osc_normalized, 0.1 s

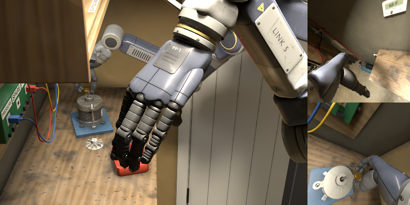R 432 -610 975, -1 0 -100, 67 -74 -1, 30, tips 14 24 124, 23 69 125, 6 69 125, -10 40 66, -22 40 59. L 626 279 1353, 4 -9 -100, -93 -36 -1, 96, tips 15 12 123, 21 -106 124, 4 -106 125, -13 -107 122, -28 -104 102. Base. Camera 850 722 1678, -40 -78 -48, -89 46 0

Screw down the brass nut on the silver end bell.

[0.000, 0.000, 0.000, -0.003, 0.007, 0.323, 0.38, 0.000, 0.000, 0.000, 0.000, 0.000, 0.000, 0.000, 0.000, 0.000, 0.000, 0.000, 0.000, 0.006, -0.006, 0.006, 0.000, 0.000, 0.000, 0.000, 0.000, 0.000, -1.00, 0.000, 0.000, 0.000, 0.000, 0.000, 0.000, 0.000, 0.000, 0.000, 0.000, 0.000, 0.000, 0.000, 0.000, 0.000, 0.000, 0.000, 0.000]
